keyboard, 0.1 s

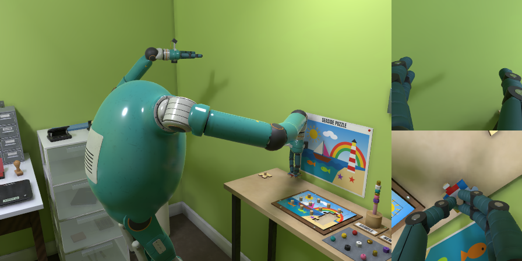R 417 589 1336, 0 100 0, 10 0 99, 1, tips 0 -9 146, 12 10 147, -12 10 147. L -2 117 1794, 96 7 25, 26 -2 -97, 126, tips 0 75 145, 12 -74 147, -12 -74 147. Base. Camera 650, -1 28 96, 100 3 0

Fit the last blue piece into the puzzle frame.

R> d3 r1 s24 x1
